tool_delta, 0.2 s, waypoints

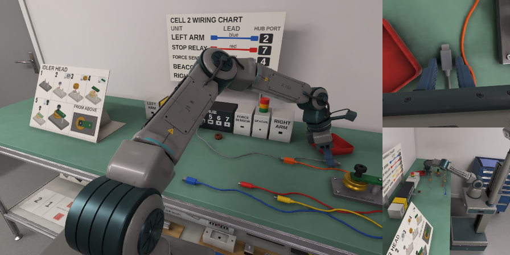R 453 449 617, 39 91 -16, -39 1 -92, 28. Base. Camera 468, -1 46 89, 100 2 0

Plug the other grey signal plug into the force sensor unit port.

R500500500500500500472 B500500500
